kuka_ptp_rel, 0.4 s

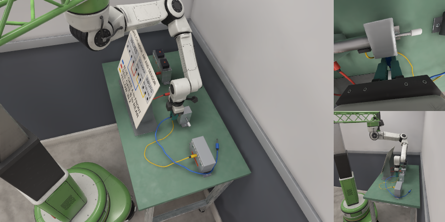R joints 9 84 130 109 -70 -55 91, 509 -272 68, -1 1 -100, -59 -80 -1, 14. Torso joints 603. Base. Camera -103 -563 1051, 51 28 -81, 57 -82 8

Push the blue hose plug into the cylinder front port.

PTP_REL {A1 -0.06, A2 0.10, A3 -0.29, A4 -1.68, A5 -1.40, A6 0.35, A7 2.19}
GRIP(0.3)
SET_base({forward -0.2, left 0.3, turn_left 0.03})
